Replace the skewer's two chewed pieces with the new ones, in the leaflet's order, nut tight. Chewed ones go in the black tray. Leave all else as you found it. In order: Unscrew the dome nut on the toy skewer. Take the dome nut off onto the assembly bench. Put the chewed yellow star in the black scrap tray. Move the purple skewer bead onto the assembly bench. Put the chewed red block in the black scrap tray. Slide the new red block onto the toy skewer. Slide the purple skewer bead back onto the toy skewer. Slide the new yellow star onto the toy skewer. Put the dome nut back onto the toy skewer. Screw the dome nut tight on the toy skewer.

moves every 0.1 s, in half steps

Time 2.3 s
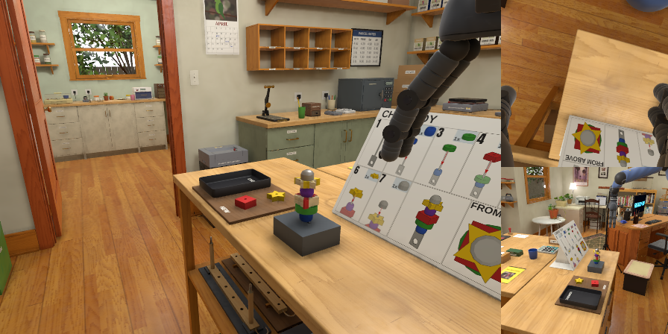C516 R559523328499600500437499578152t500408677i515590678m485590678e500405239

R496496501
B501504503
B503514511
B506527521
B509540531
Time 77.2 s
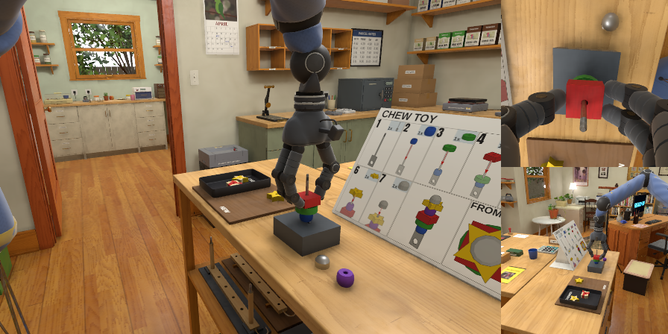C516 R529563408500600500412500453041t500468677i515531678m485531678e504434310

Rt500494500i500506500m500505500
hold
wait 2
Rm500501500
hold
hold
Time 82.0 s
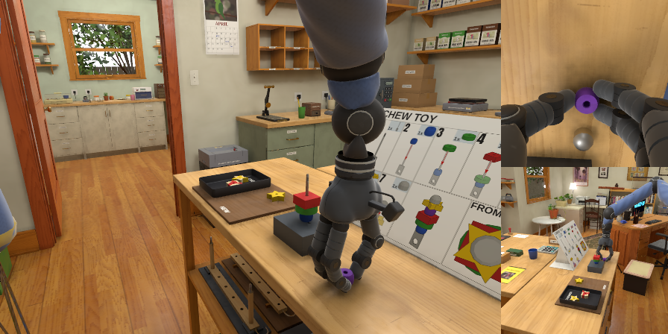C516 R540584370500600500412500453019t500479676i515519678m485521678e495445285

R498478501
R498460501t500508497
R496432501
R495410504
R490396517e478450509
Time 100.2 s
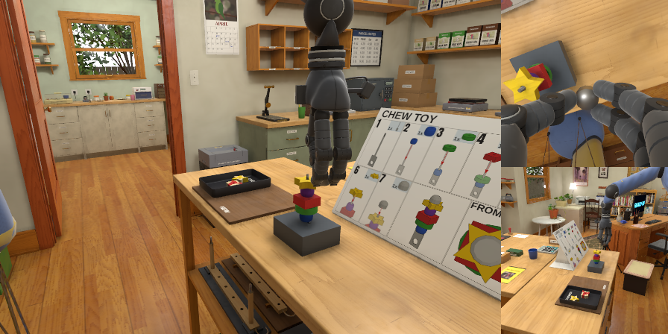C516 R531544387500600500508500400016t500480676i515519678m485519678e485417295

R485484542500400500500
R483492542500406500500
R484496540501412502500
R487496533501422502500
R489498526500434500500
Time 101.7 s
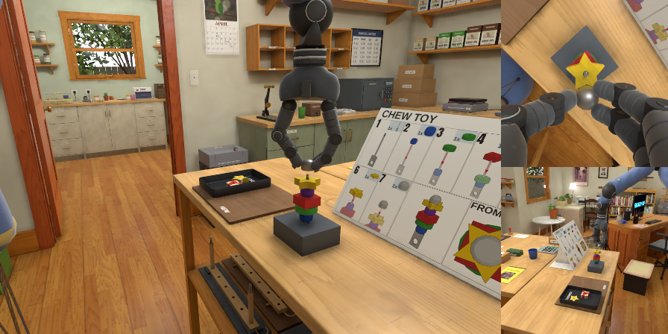C516 R527543404500600500596500473016t500480676i515519678m485519678e486407313

R503508530
R499508519
R498508509
R496510501
R496510499
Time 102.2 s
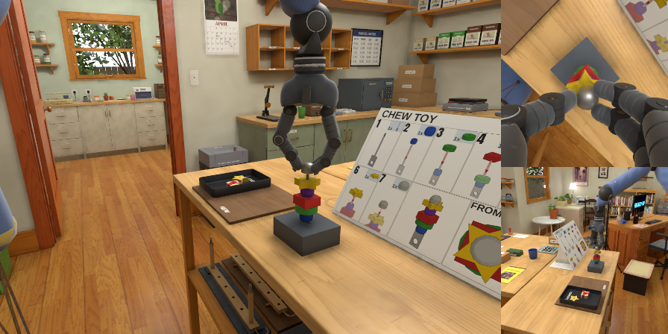C516 R528546409500600500596500473016t500480676i515519678m485519678e489408318

R498510501
R498510501
R498506501
hold
R496498499
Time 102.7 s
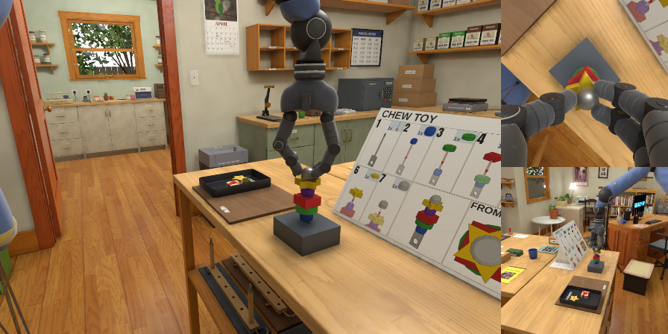C516 R528548409500600500596500473016t500480676i515519678m485519678e491410318

hold
R496498499500506500500t500512496i500490497m500489496
R498498499500540500500t500511496i500491497m500490496
R498498499502578499500t500510497i500492497m500491497
R498498501502598499500
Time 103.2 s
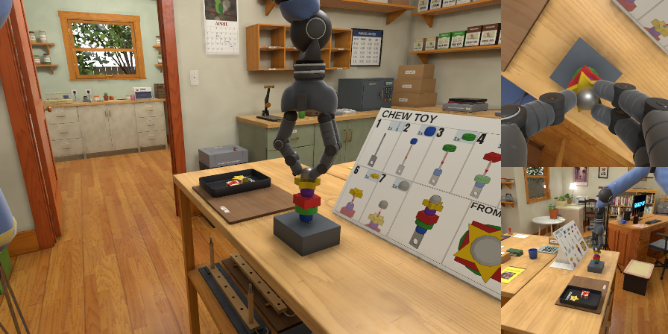C516 R528549409500600500585500448017t500480676i515519678m485519677e492412316

R498498501500602500500m500492497
R498498501500602500500t500510497i500493498
R498498501500600500500
R498498501500600500500
R498498501500602500500
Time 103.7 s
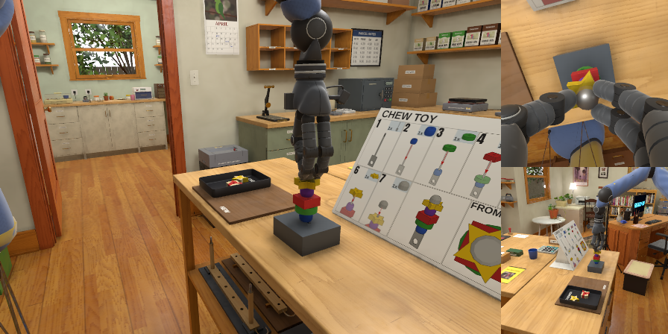C516 R529548409500600501511501401017t500480676i515519678m485519677e495419312

R498498501500602500500
R498498499500602500500
R498498499500602500500
R498498499500602500500
R499498498498600501500
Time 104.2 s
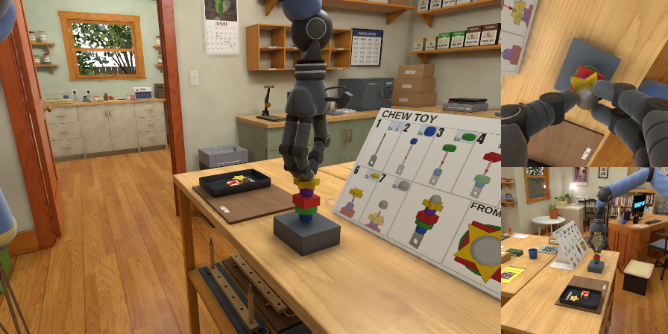C516 R529548409500600501427501432017t500480676i515519678m485519677e499426309

R498498499498600501500
R498498499500602500500
R497498497500602500500
R495498497500602500500
R495498497500600500500
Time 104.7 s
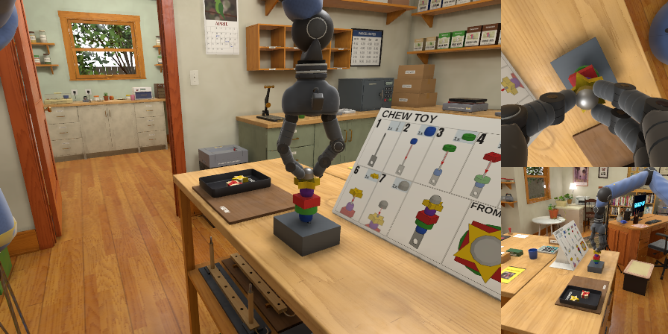C516 R529548409500600500401500516017t500480676i515519678m485519677e501431307

R495498497500600500500
R496498499500600500500
R496498499500602500500
R496498499500602500500
R496498499500598500500
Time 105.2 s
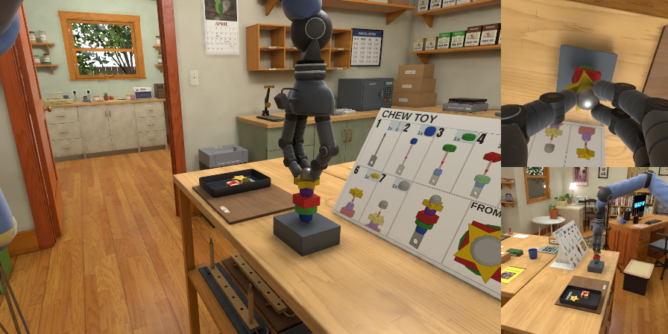C516 R529549408500600500453500588017t500480676i515519678m485519677e503436306

R496498499500594500500e502504499
R496498499502596499500e494488502
R494498500502598499500
R496498499502600499500
R496498501502602501500
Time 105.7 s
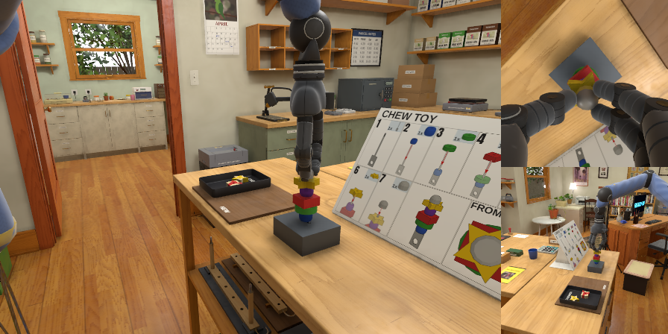C516 R528549408500600500537500593017t500480676i515519678m485519677e503436306

R496498501500600500500
R496498501500598500500
R496498501500592500500t500508497i500494498m500494498e504508499
R496498501500566500500t500503499i500497499m500497499e498494501
R496498501500532500500t500499500i500501500m500501500e492480502
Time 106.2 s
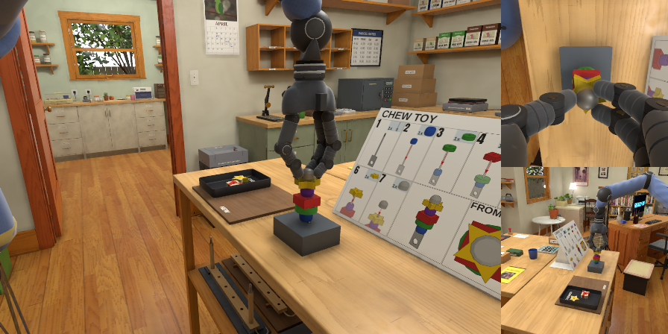C516 R528549409499600500593501538017t500479676i515519678m485519677e504437306

Rt500498500i500502500m500502500e491478505
R498498499502498499500t500497500i500504500m500503500e490478507
R498498499502466499500t500496500i500504500m500504500
R498496499500428500500
R497496497499406498500i500502500m500502500
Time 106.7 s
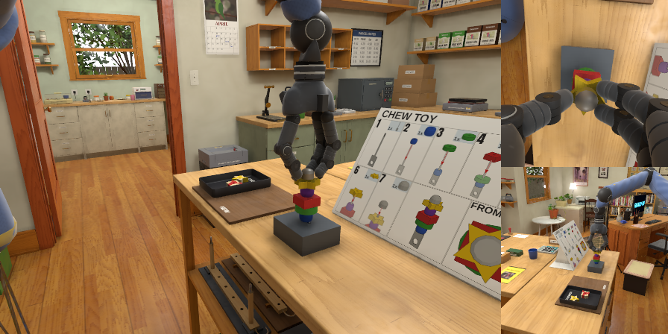C516 R528549409499600500583501556026t500475677i515523678m485524678e501430308

R499496498499402498500
R499496498500400500500i500501500
R499496498500400500500
R498496501500400500500
R498496501500400500500
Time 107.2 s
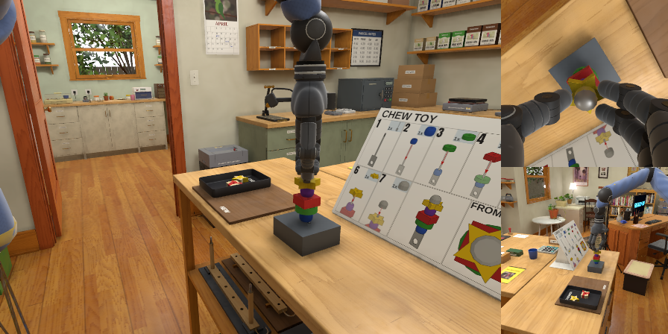C516 R528549408500600500508500600028t500474677i515525678m485524678e498425309

R499496498500402500500e490474515
R500496500500404500500
R498496501499406498500e499498504
R498496501499406498500
R498498499500406500500
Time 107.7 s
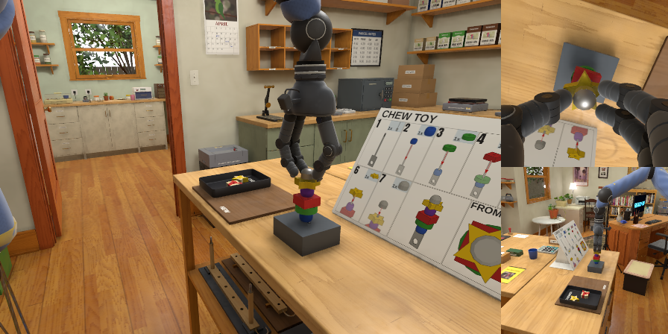C516 R529549409500600500429500570028t500474677i515525678m485524678e496421312

R498496501500404500500
R497496503500402500500
R496496501500400500500
R498496501500400500500
R498496501499398498500
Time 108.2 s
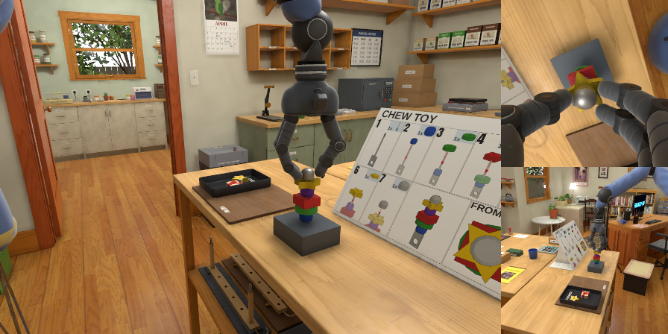C516 R529549409500600500400500498028t500474677i515525678m485524678e493414315

R496496501499398498500
R496496499500398500500
R496496501500396500500
R496496501500396500500e487474520
R494498500500396500500
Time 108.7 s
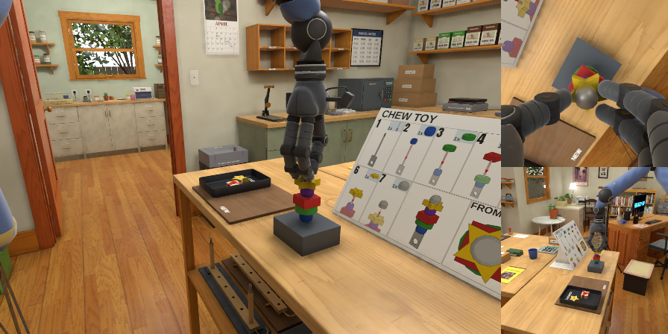C516 R529549409500600500450500413028t500474677i515525678m485524678e489407320

R496496501500398500500
R496496499500396500500
R496496499500396500500
R496496499500396500500
R496496499500396500500e484476525
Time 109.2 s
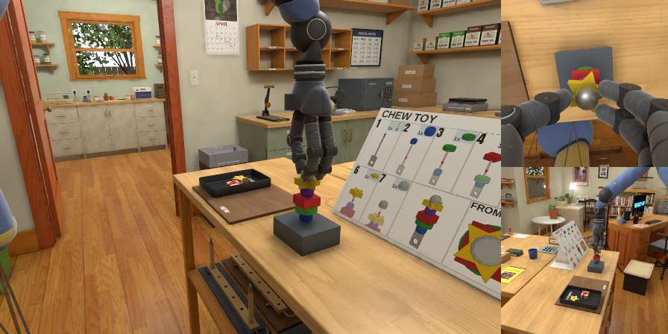C516 R528549409500600500541500409028t500474677i515525678m485524678e485400326

R495496497500398500500
R495496497500396500500t500505500i500495500m500496500
R495496497500396500500
R498496499500406500500t500505500
R498496499500442500500t500505500i500495500m500496500
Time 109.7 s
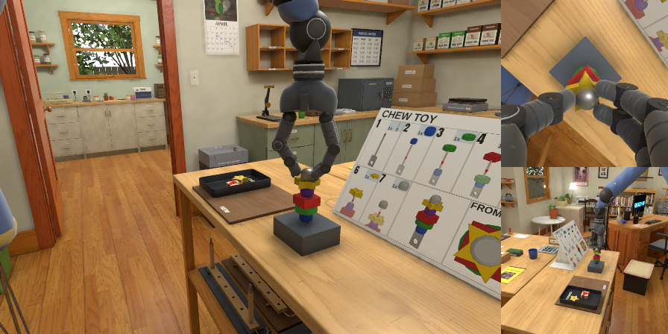C516 R528549409500600500597500476021t500478677i515521678m485521678e480393333

Rt500501499i500499499m500501500
Rt500505498i500496499m500497499
Rt500509496i500494497m500494498
R498498499500510500500t500511496i500492497m500492497
R496496501502546499500m500493498
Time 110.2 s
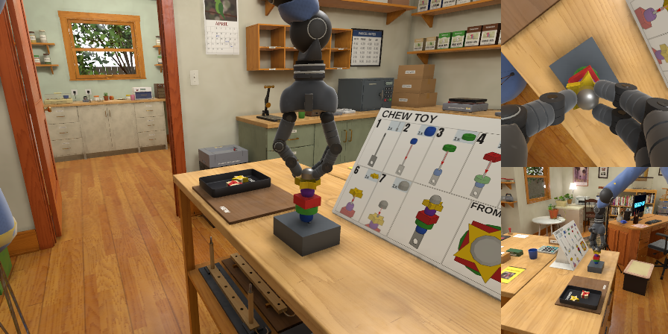C516 R528549409500600500599500483018t500480676i515520678m485520677e480393333

R496496501502582499500i500492498m500493498e521522479
R498498501500600500500
R498496501500604500500
R498498501500604500500
R498496501500602500500
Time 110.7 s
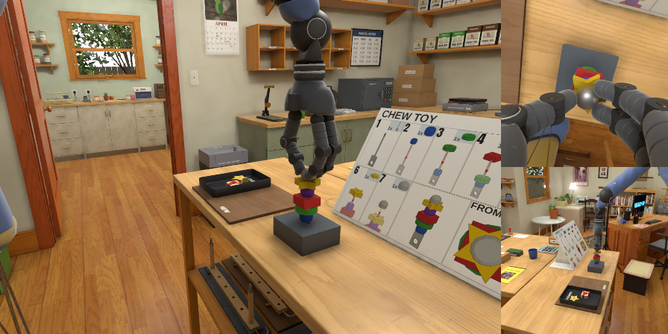C516 R528549409500600500553500415017t500480676i515519678m485520677e484399327

R498496501500602500500
R498498501500604500500
R500498500499602498500
R499498498499604498500e518530484
R498496499500604500500
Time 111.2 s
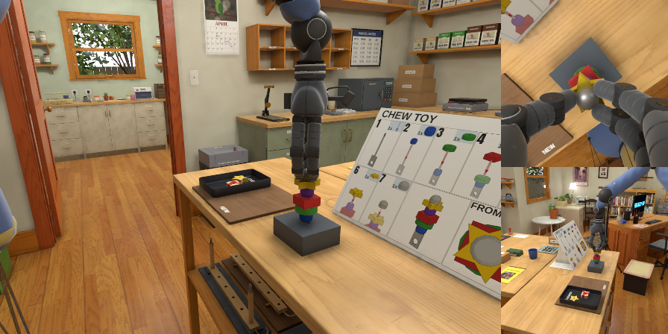C516 R529549409500600500463500407017t500480676i515519678m485520677e489406321

R498496499500602500500
R498498499500604500500
R498498499500604500500
R498498499500602500500
R498498499500602500500e517528487
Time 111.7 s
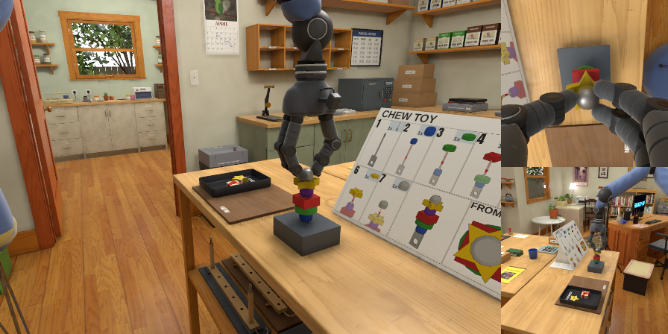C516 R529549409500600500403500474017t500480676i515519678m485520677e493414315

R498498499500604500500
R498498499499602498500
R496498499500600500500
R495498497500600500500
R495498497500598500500
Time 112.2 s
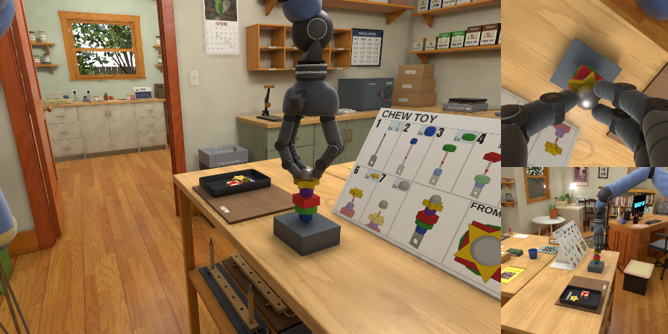C516 R529549409500600500416500554017t500480676i515519678m485520677e496421311

R495498497500600500500
R496498499500600500500
R496498501500598500500
R496498501500598500500e511522495
R494498500500600500500
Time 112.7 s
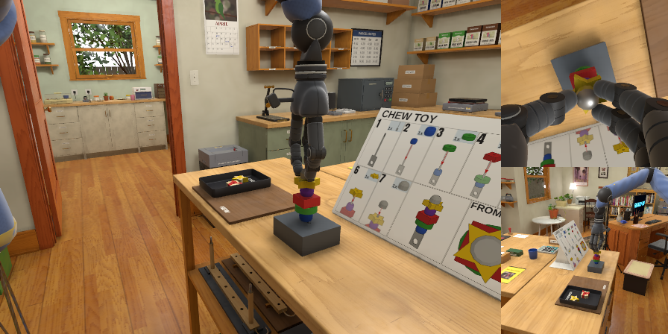C516 R529549408500600500499500600017t500480676i515519678m485520677e499427309

R494498500500600500500
R496498499500600500500
R496498501500598500500
R496498501500598500500
R496498501500598500500t500508497i500493497m500494498
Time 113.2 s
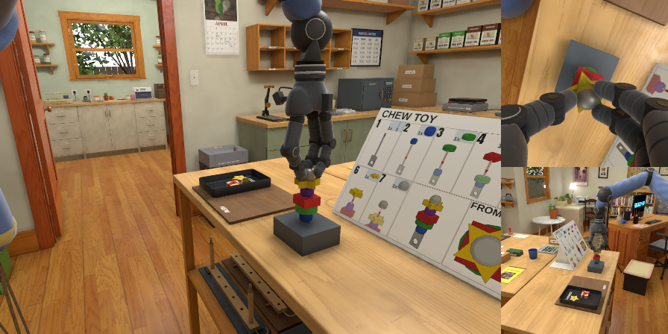C516 R528549408499600500571501570017t500480676i515519678m485520677e502433307

R496498501500574500500t500504499i500497499m500497499e505512496
R496498501499538498500t500499500i500501500m500501500e499494502
Rt500498500i500502500m500502500e493482506
R496496501500500500500t500497500i500503500m500503500e492480502
R498496499500470500500t500497500i500504500m500504500e491480505
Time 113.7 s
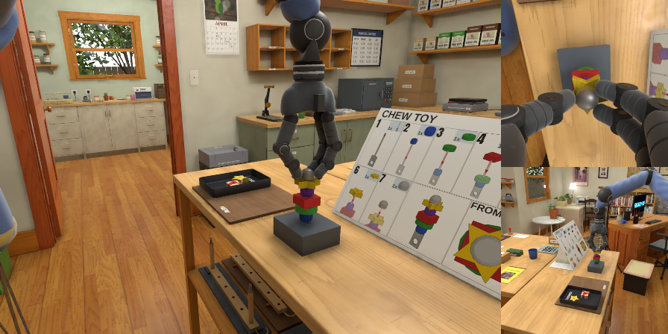C516 R528549409500600500594500534022t500478676i515521678m485522678e501430308

R499498496500432500500
R498498499500408500500t500498500m500501500
R498496499500402500500t500498500e492480507
R498496499500400500500m500500501
R499496498500400500500
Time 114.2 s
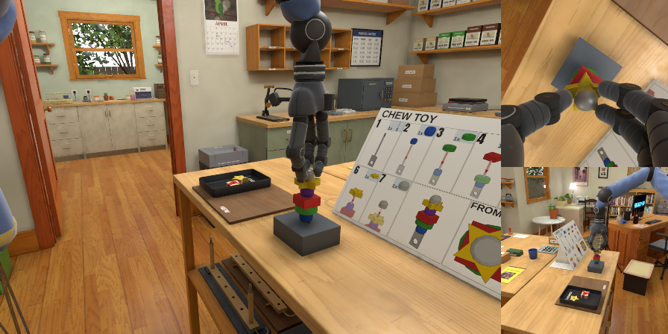C516 R528549408500600500545501589028t500474676i515524678m485524678e498424310

R500496500500400500500m500501500
R500496500500404500500e501498502
R498496501500406500500
R498496499500406500500
R498496499500404500500
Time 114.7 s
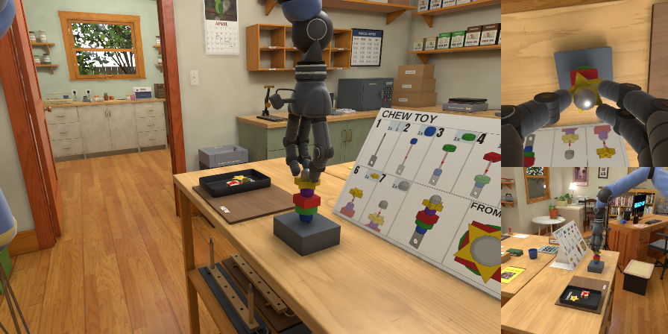C516 R529549408500600500460500592028t500474676i515524678m485525678e496420312

R498496501500404500500
R499496502500402500500
R498496501499400498500
R498496501499400498500
R498496501500398500500e489476520
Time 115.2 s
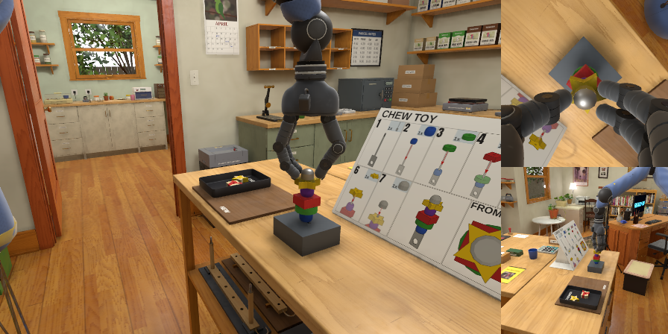C516 R529549409500600500404500527028t500474676i515524678m485525678e493414316

R498496501500396500500
R496498501500396500500
R496496501500398500500
R496496501500398500500
R496496501500396500500e485474521
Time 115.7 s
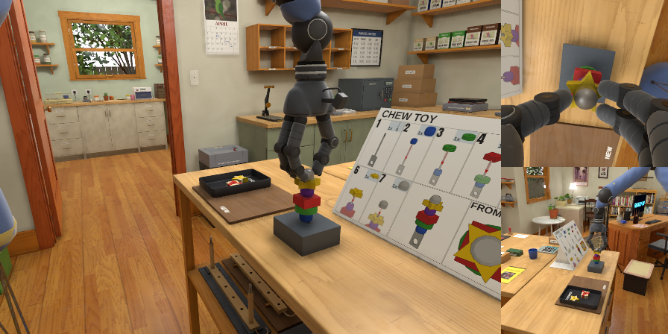C516 R529549409500600499416500446028t500474676i515525678m485525678e489406321

R496496499500396500500
R496496499500396500500
R496496501502398499500
R496496499502398499500
R496496499500396500500e485476527
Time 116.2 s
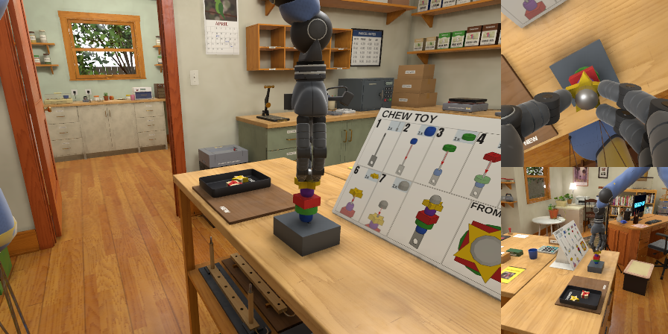C516 R529549409500600500504500400028t500474676i515525678m485525678e484399327

R496496499500396500500
R494496500500396500500
R495498497500398500500
R495498497500396500500t500505500i500495500m500496500
R497496497500396500500
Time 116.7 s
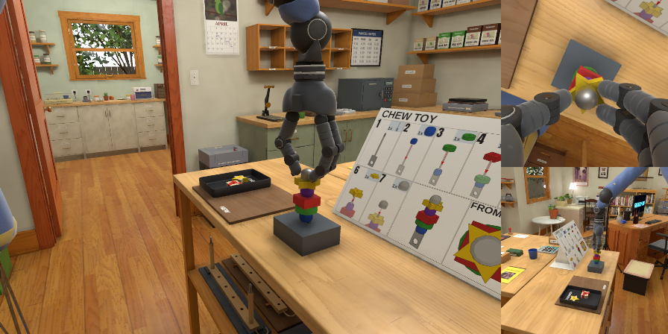C516 R528549409500600500583500444027t500475676i515524678m485525678e479392334

R497496497500404500500m500496500e486480531
R496496499500442500500t500505500i500495500m500496500
R496496501500478500500t500499500i500499500m500496500
Rt500502499i500498499m500499499
Rt500506497i500496498m500496498
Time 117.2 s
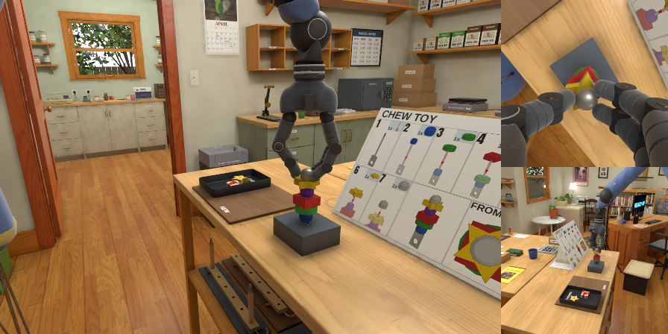C516 R528549409499600500599500486020t500478677i515520678m485521678e477389339

Rt500512496i500493498m500494498
Ri500493498
Rm500493498
Ri500492497m500492497
R498496499502526499500
R498496499501566498500
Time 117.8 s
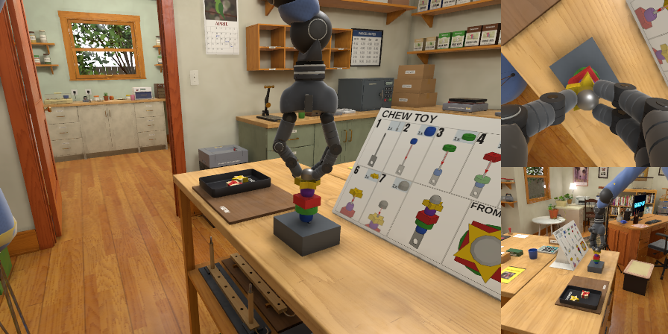C516 R528549409499600500598501480017t500480676i515519678m485520677e477390338

R498496501499594498500
R499496502500604500500
R499496502500604500500
R496496501500604500500e524528476
R496496501500602500500
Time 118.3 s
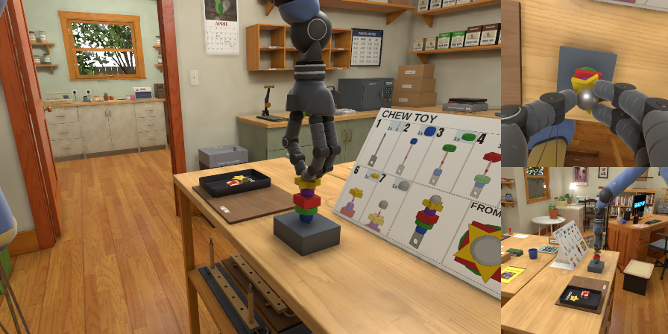C516 R528549409500600500545500411017t500480676i515519678m485520677e482396330

R498498501500604500500
R500496500500604500500
R498496499500602500500e522528481
R498496501499602498500
R498496501499604498500
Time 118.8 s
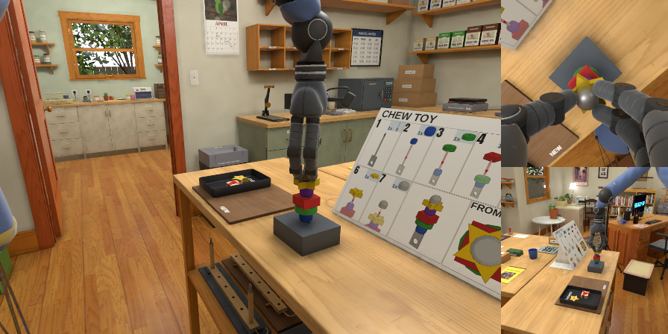C516 R529549409500600500455500411017t500480676i515519678m485520677e487403324

R498498499500604500500
R498496499500602500500
R499496498500604500500
R498498499500604500500e518530482
R497498497500604500500
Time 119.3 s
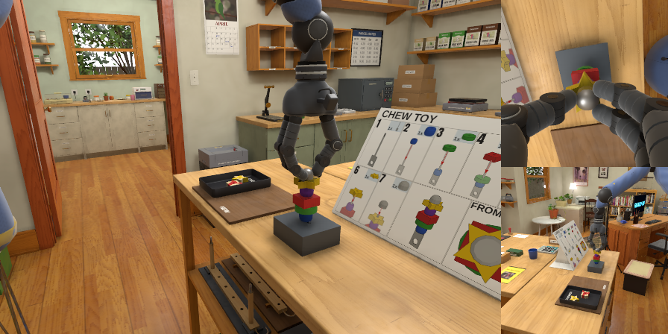C516 R529549409500600500401500484017t500480676i515519677m485520677e491410318

R495496497500604500500
R496498499500604500500
R498498499500604500500
R498496499500602500500
R496498499500600500500e515528487
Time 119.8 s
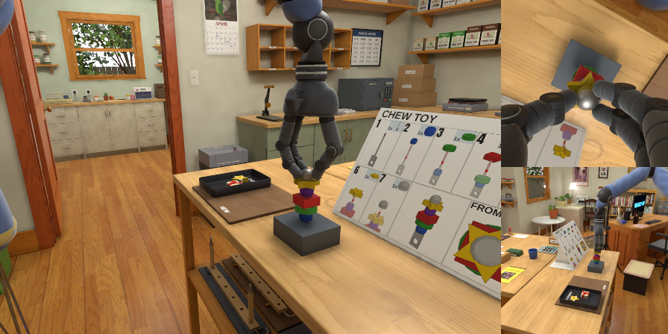C516 R529549408500600500429500570017t500480676i515519677m485520677e495418313

R495498497500598500500
R494496500500598500500
R496498499500600500500
R496498499500600500500
R496496499500598500500
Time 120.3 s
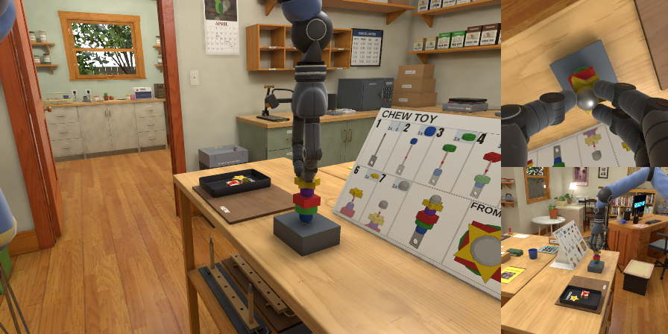C516 R529549408500600500501500600017t500480676i515519677m485520677e498425309

R496496501500598500500
R496498501500598500500
R494498502502598499500e510524493
R494498502500598500500
R496496501500586500500t500506498i500496499m500496499
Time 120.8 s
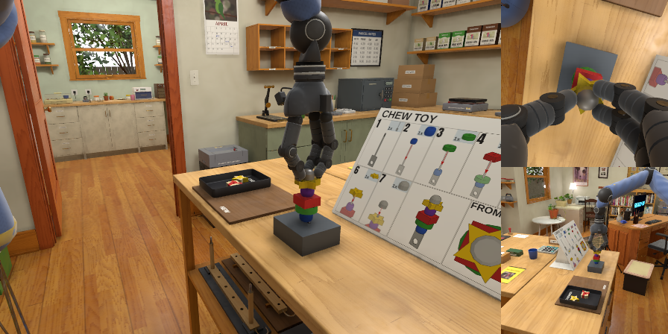C516 R528549408500600500578500562017t500480676i515519677m485520677e501430308

R496498501500552500500t500501500i500499500m500499500
R496496499500520500500t500499500i500501500m500501500
Rt500497500i500503500m500502500
R498496499499484498500t500497500i500504500m500504500
R498496499499448498500t500497500
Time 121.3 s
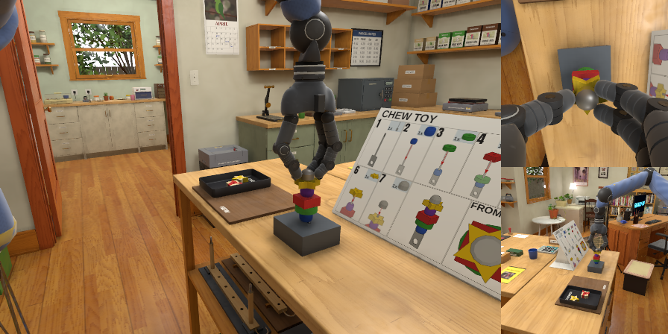C516 R528549409500600500593500537023t500477677i515521678m485523678e501431307

R498494499500416500500t500497500m500502500
R498496499500402500500i500502500
R500496500500400500500
R499496498500400500500t500499500
R499496498500402500500i500501500
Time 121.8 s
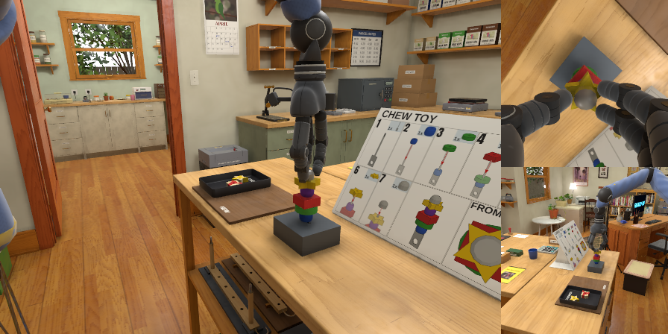C516 R528549408500600500535500594028t500474677i515524678m485525678e499426309

R498496501500400500500
R498496501500402500500e490476515
R498496501500402500500
R498496499500400500500
R499496498500400500500
